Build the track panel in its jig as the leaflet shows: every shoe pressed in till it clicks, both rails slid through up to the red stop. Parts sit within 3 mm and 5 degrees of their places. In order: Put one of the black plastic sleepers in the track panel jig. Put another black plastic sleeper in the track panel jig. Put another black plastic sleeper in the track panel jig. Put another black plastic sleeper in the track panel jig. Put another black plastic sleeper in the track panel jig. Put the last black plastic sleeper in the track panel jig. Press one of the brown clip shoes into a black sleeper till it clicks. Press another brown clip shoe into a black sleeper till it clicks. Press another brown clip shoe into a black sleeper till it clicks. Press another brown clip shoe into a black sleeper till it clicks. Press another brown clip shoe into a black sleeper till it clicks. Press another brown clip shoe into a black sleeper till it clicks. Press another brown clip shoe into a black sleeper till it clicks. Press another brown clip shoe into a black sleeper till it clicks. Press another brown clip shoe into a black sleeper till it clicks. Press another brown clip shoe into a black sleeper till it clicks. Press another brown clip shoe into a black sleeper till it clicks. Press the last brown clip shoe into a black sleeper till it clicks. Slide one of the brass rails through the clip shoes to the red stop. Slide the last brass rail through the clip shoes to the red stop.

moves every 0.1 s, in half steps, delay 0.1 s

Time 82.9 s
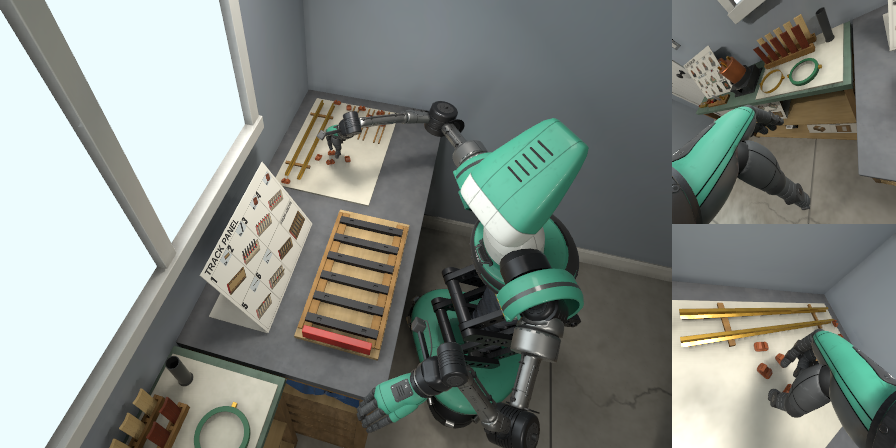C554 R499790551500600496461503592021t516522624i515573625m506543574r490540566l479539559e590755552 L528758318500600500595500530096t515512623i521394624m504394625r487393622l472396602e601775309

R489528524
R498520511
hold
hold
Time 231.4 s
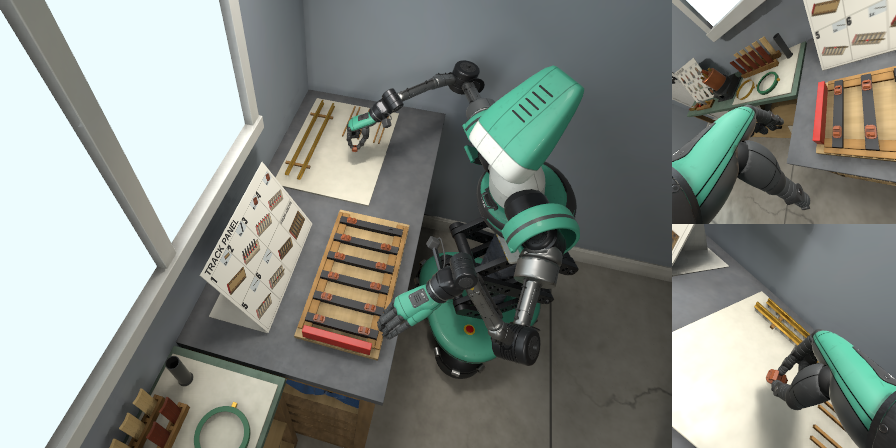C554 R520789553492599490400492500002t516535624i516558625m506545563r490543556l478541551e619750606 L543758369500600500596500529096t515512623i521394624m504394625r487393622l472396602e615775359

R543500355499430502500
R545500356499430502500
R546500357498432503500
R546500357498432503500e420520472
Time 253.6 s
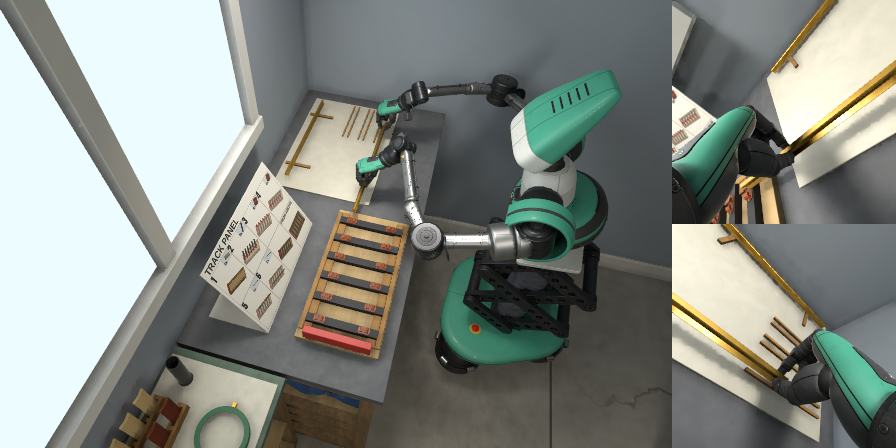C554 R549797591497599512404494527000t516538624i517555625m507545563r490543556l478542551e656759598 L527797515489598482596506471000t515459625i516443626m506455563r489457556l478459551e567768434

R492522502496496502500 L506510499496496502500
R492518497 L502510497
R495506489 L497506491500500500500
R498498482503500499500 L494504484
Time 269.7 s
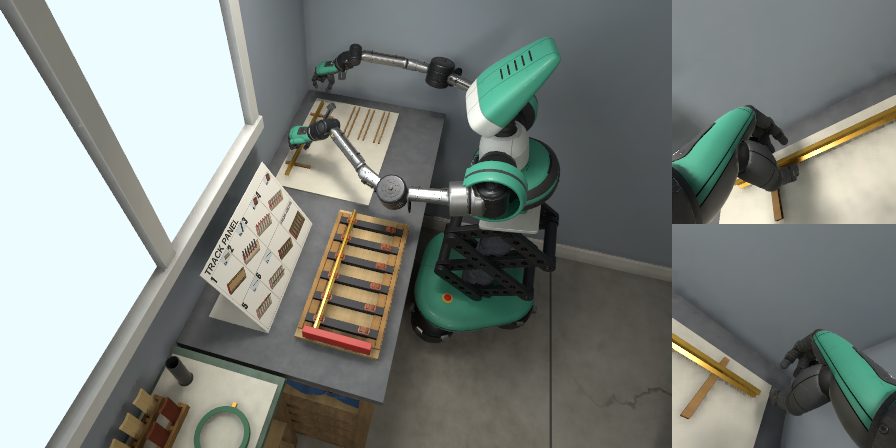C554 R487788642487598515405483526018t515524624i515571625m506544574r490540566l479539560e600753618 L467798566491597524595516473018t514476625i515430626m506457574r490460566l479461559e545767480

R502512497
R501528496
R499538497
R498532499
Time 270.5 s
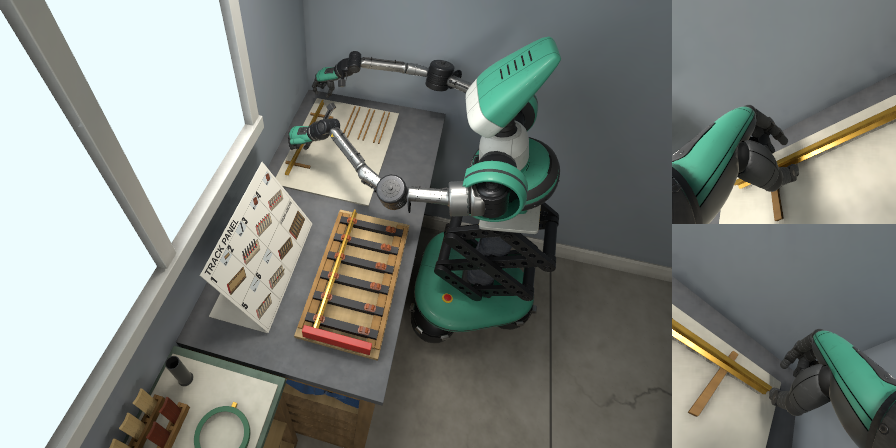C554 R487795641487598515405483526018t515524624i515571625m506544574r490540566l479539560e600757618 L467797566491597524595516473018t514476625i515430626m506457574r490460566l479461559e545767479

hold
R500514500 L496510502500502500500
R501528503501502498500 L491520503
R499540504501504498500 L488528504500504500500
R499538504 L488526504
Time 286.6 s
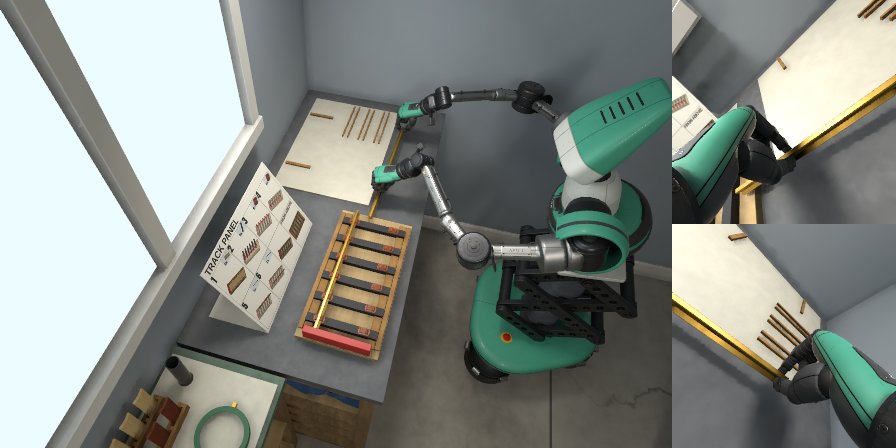C554 R567797587493599515405489528000t515539624i516556625m506545563r490543556l478542551e677759587 L540801513487599499594512467000t515465624i516447626m506456565r491459558l479460553e599770426

L503478502493500503500m500499498r499499499
L502482501
L502490501
Lr500498499l500499499
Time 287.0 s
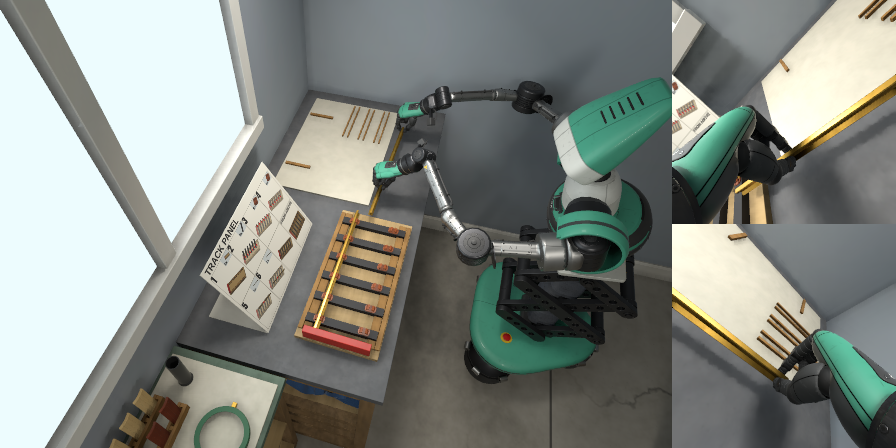C554 R567797587493599515405489528000t515539624i516556625m506545563r490543556l478542551e677759587 L541798514486599495594512467000t515465624i516447626m506455563r490459557l478459551e599768428

hold
hold
R514498493 L516496494497500501500
R528498488498500499500 L534498489494498498500
R547496481498500496500 L554498481491496499500
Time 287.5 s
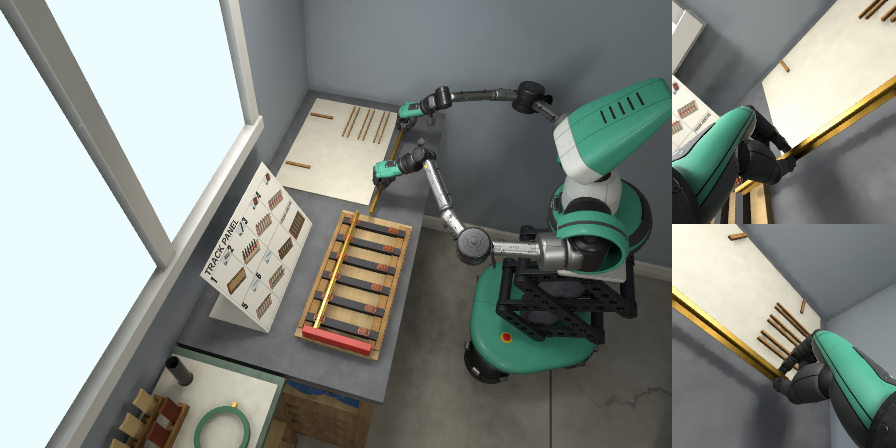C554 R568797587494599515405489528000t515539624i516556625m506545563r490543556l478542551e678759588 L541797513486599494594511467000t515465624i516447626m506455562r490457556l478458550e599768428

R559496477 L568498478489496498500
R567498473498500496500 L576498474488496499500e496500481
R564498473498500496500 L575498476487496498500
R551498479499500494500 L560496480489496498500
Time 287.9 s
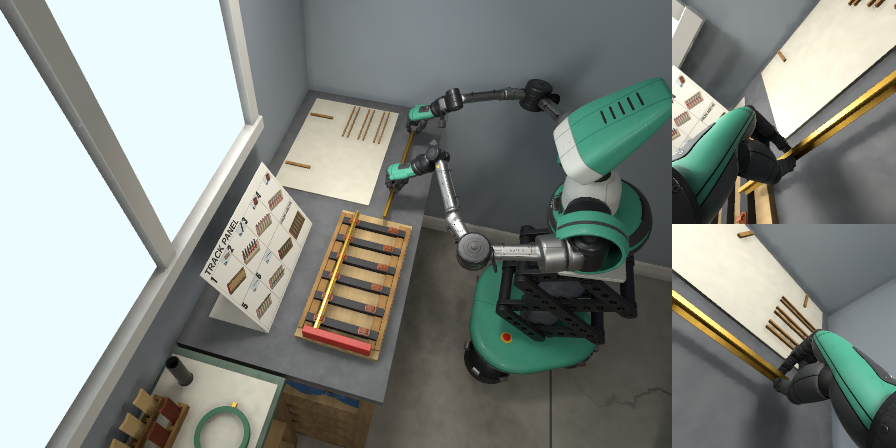C554 R578797582495599514405491529000t515539624i516556625m506545563r490543556l478542551e686759591 L553797509487598487594509468000t515465624i516447626m506455562r490457556l478458550e599769424

R536498486498500496500 L541498487
R518498491 L522498493497498498500
R508498496
hold
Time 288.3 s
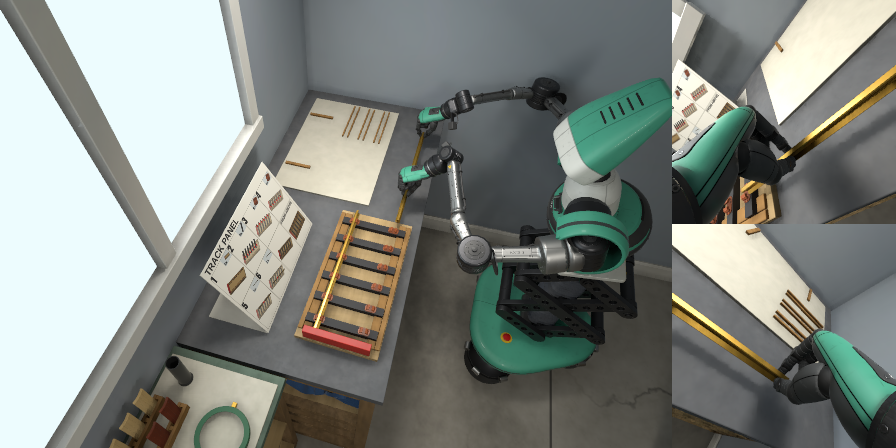C554 R586797579497599513405494529000t514539624i516556625m506545563r490543556l478542551e692759592 L562797505488598483595507470000t515465624i516447626m506455562r490457556l478458550e599769422

hold
R487512491498498499500e489496498 L491504492497498501500
R477522484497498501500t502514495 L482510483496498502500
R477518480 L480512479
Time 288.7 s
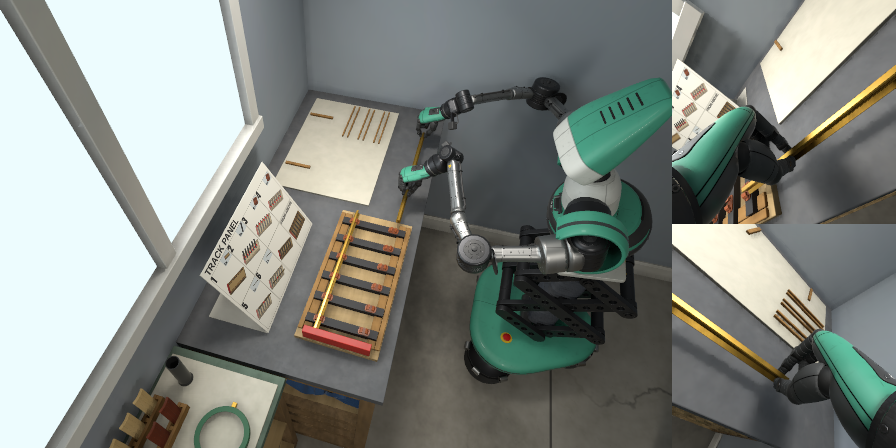C554 R586798579498599512404494529000t514539624i516556625m506545563r490543556l478542551e691759592 L562798505488598481595506470000t515465624i516447626m506455562r490457556l478458550e599769423

R487506479 L486510481500500500500
R493498478503500499500 L492506480503500499500
R496498478 L495504479504502498500
R496498481 L495502482
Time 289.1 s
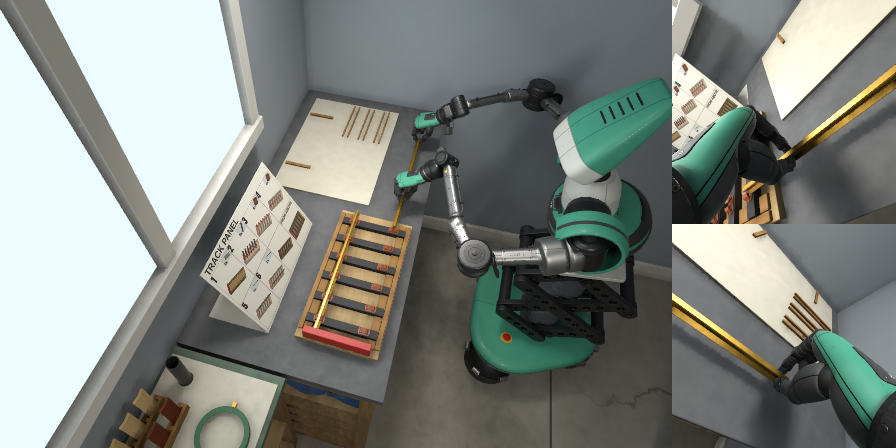C554 R582801575498599512404495528000t514539624i516556625m506545563r490543556l478542551e687759591 L559800501488597481595506471000t515465624i516447626m506455562r490457556l478458550e599770419

R497498483 L496500485t503485495i502513495
R497498486 L496498488
R496498488 L497498491
L499498494
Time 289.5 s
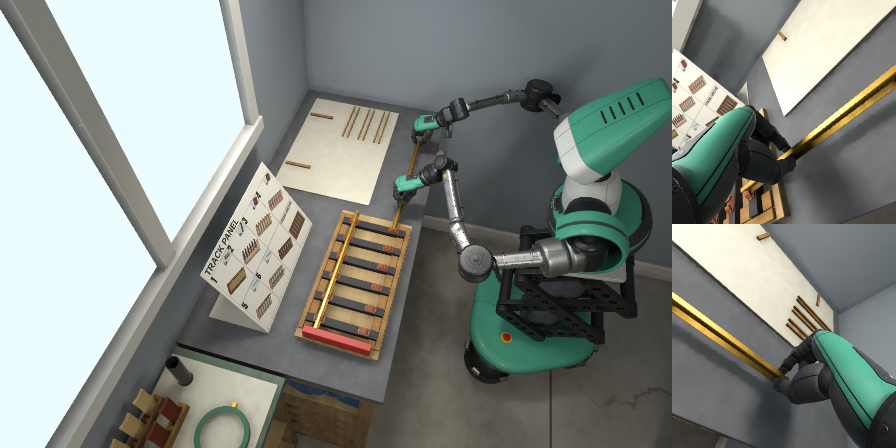C554 R581801572498599512404495528000t514540624i516556625m506545563r490543556l478542551e685760590 L558801498489598482595506470000t515465624i516448626m506455562r490457556l478458550e599771415

hold
hold
R500496490 L498498492
R496496481 L495498482
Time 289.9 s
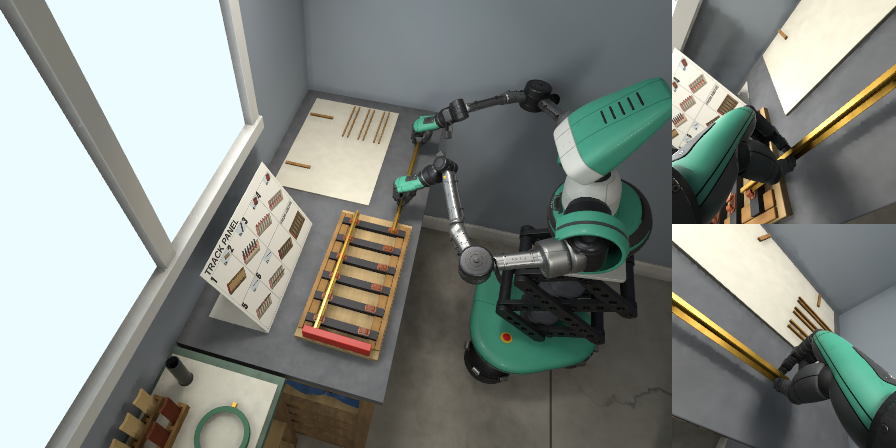C554 R581801571498599512404495528000t514540624i516556625m506545563r490543556l478542551e685760590 L557801497489598482595505470000t515465624i516448626m506455562r490457556l478458550e599771415

R491496467 L491500470
R487498459 L488500460
R487498455 L488500458e503496461
R487498455 L486500457e503494461
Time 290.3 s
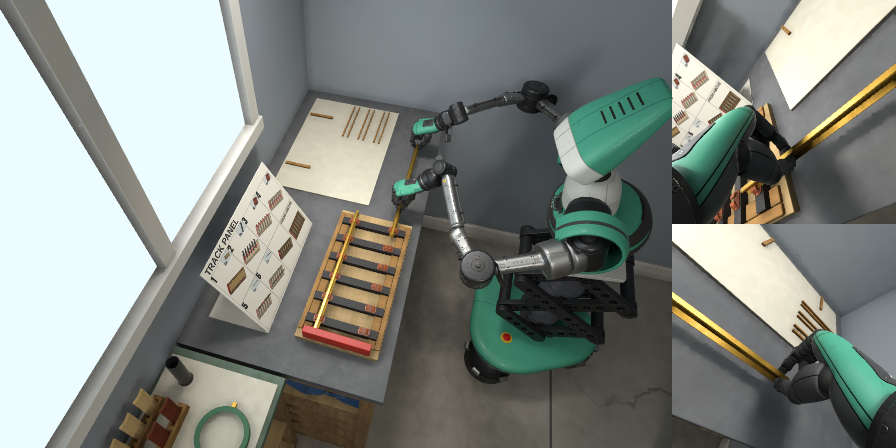C554 R579800566498599512404494528000t514540624i516556625m506545563r490543556l478542551e681760589 L556801492489598482595506470000t515464624i516448626m506455562r490457556l478458550e599771410

R486498457t503514495 L488498458
R486498457 L488498458
R487498455 L488498458
R489496456e471494485 L487498459
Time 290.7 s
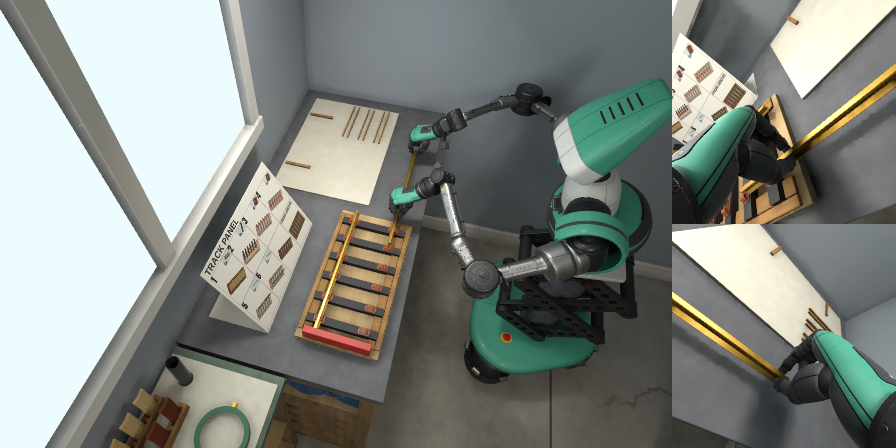C554 R577801557498599512404495528000t514540624i516556625m506545563r490543556l478542551e676761587 L553801483489598482595506470000t515464624i516448626m506455562r490457556l478458550e600771402

R490496464 L489498466499500502500
R492496473 L492498476
L496500488
L498500496
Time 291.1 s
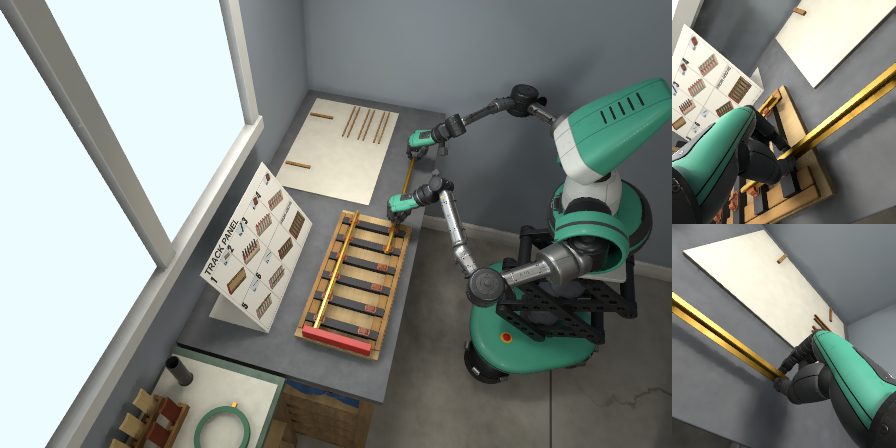C554 R574800550498599513404494528000t514540624i516556625m506545563r490543556l478542551e671760584 L551801476488598482595506470000t515464624i516448626m506455562r490457556l478458550e602770396

hold
hold
R499498497 L499500497t502493498i501506498
Lt499500500i500501500
R499498494 L499500497t500501500i500499500
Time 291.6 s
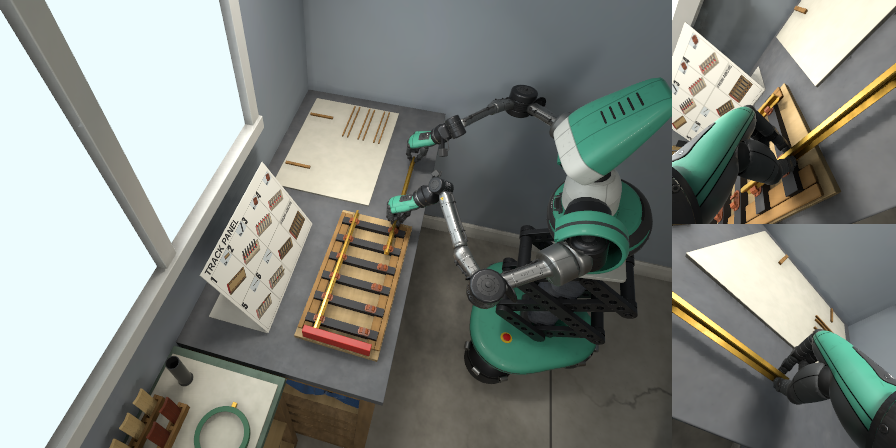C554 R574801549498599512404495528000t515540624i516556625m506545563r490543556l478542551e670760584 L550801475488598482595506470000t516465624i516448626m506455562r490457556l478458550e602770395

L499500497t500501500i500499500
R499498494 L499498494t501502500i500498500
L499494494t500502500i499496500
R499498494 L499482494t500508500i498482500m500501504r500502504l500501503
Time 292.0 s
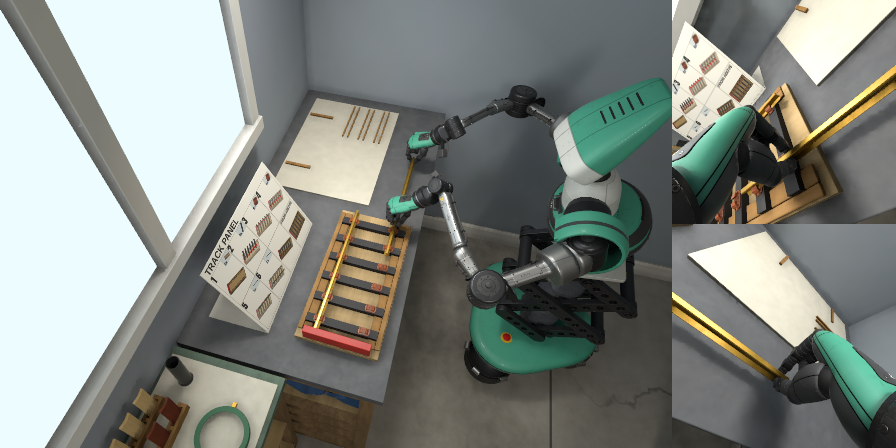C554 R574801549498599512404495528000t515540624i516556625m506545563r490543556l478542551e670761583 L550801475488598481595506470002t515468625i517448626m506455562r490457556l478458550e602770395

R500498493499500502500 L498470492t500514499i498479497m500501506
R499498487497500501500 L496456485t500510499i499483497r500502507l501502506
R496498481497500501500 L491446474t500503500i500494499r500500504l500501503
R493496471497500501500 L478446451501500498500t500497501m500500506r500500504e506472470
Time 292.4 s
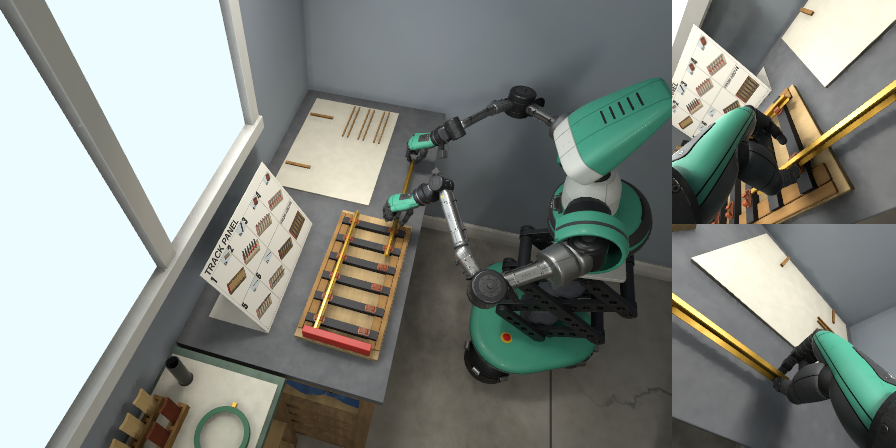C554 R574801547498599511404495528000t515540624i516556625m506545563r490543556l478542551e669761583 L549794473488598482595506470022t515480624i515428624m506456568r490459562l478460555e602769394

R491498463496500502500 L464458425i500502501l500500502
R489496456493500503500 L455466409499500497500m500501504r500500502
R487498452493500503500 L454474404t500499500m500500502r500500502
R485498451493500503500 L454476404499500497500l501500502
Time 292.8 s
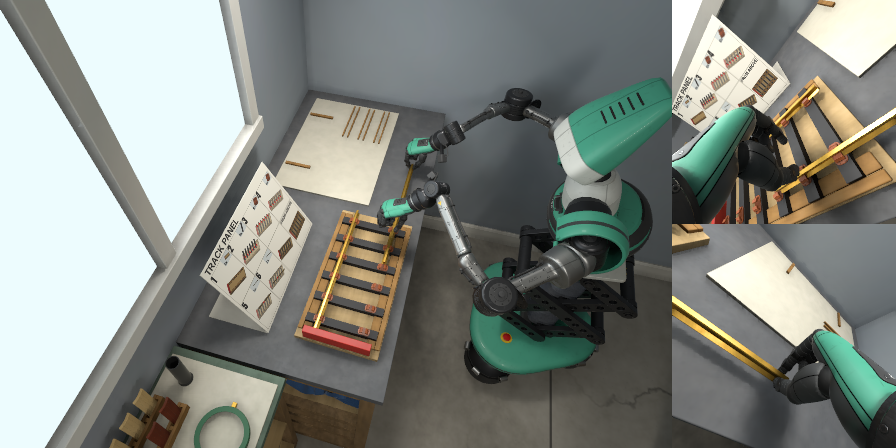C554 R571801539497600508404495529000t515540624i516556625m506545563r490543556l478542551e666762581 L542786458490598481595504470018t515477625i515429625m506457573r490459565l478460558e604764386

R485498451493500503500 L454478404499500497500r500501501
R485496451493500503500 L454478404498500496500
R486498449493498503500e474498478 L454476404l500501501e520482467
R486500449494498501500e474498478 L454476404499500497500e517480471
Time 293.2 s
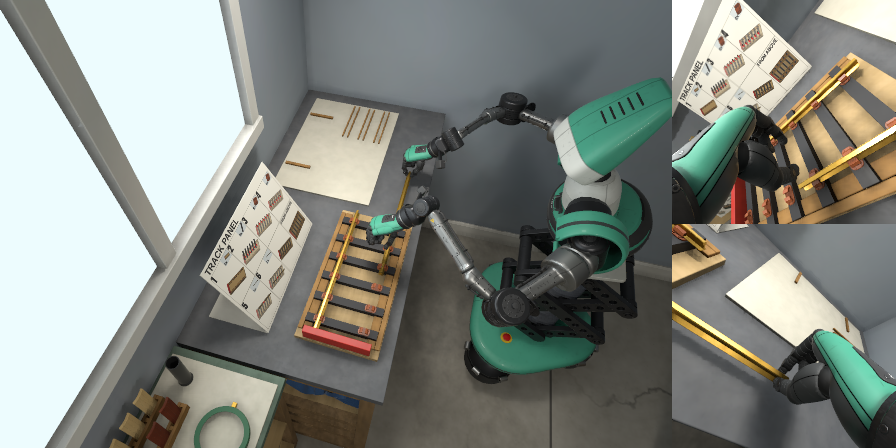C554 R568801529495600503404494529000t515540624i516556625m506545563r490543556l478542551e660763576 L533782439492598481595502470018t515476625i515429625m506457574r490460566l479460559e609762377

R487498452493500503500e475500476 L453476405
R487498452493500503500e475504476 L459480414498500499500
R487496452493500503500e476502474 L466482429498500499500
R487498455494500501500e478504475 L476488450
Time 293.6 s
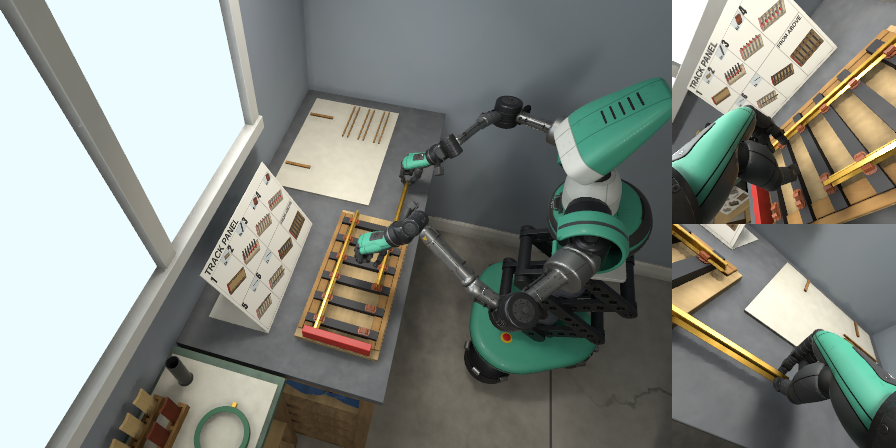C554 R565801519494600499404494529000t515540624i516556625m506545563r490543556l478542551e655763572 L524778421494598480595500469018t515476625i515429625m506457574r490460566l479461560e612759373

R488498460495500504500e481502478 L485490468
R492500473496500502500 L494496484
R495498482
R498498492t503513495
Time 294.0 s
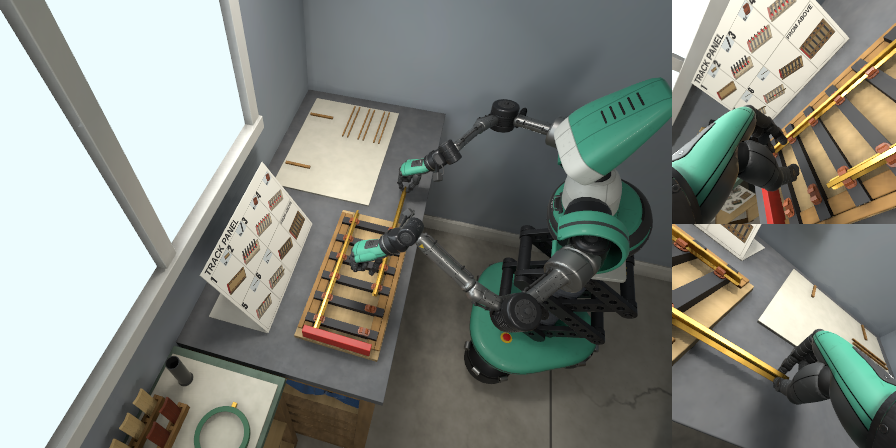C554 R563801512493600496404494529000t515540624i516556625m506545563r490543556l478542551e651763567 L521776415494598480595500469018t515476625i515429625m506457574r490460566l479461560e612758372

hold
hold
R498498492499498502500
R496498485497500501500
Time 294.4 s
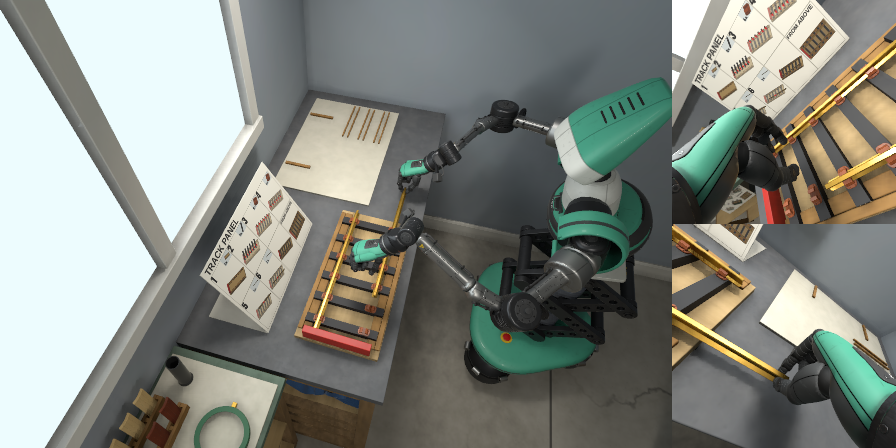C554 R563801512493600496404494529000t515540624i516556625m506545563r490543556l478542551e651763566 L521776415494598480595500469018t515476625i515429625m506457574r490460566l479461560e612758372

R494498474496500502500
R491498467496500502500
R489498456494498501500
R487498452494500501500
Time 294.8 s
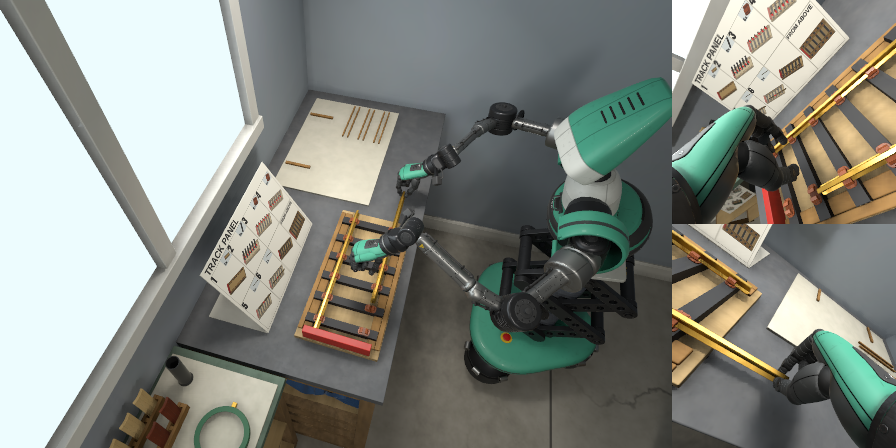C554 R561801506492599493404494529000t515540624i516556625m506545563r490543556l478542551e649764564 L521776415494598480595500469018t515476625i515429625m506457574r490460566l479461560e612758372

R486500449493500503500
R486500449493500503500
R486500449493500503500e481498468
R485500451493500503500
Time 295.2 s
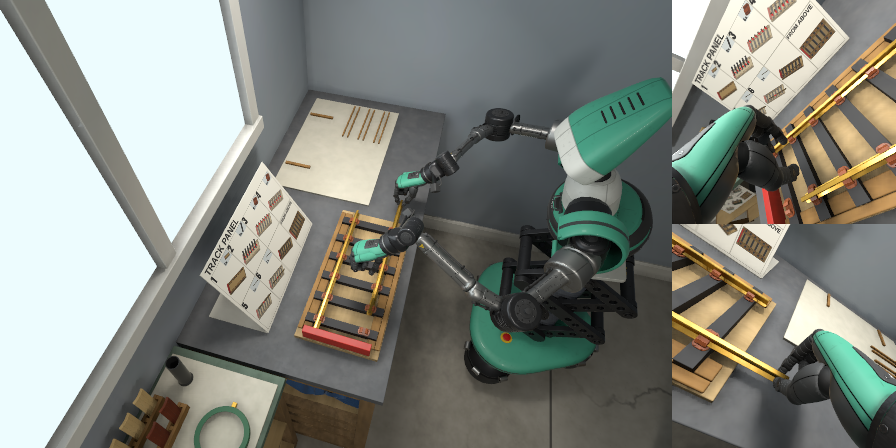C554 R558801496491599489404495529000t515540624i516556625m506545563r490543556l478542551e645765557 L521776415494598480595500469018t515476625i515429625m506457574r490460566l479461560e612758372

R485500451493500503500
R486500449493500503500
R486500449493498503500
R488500451493498503500
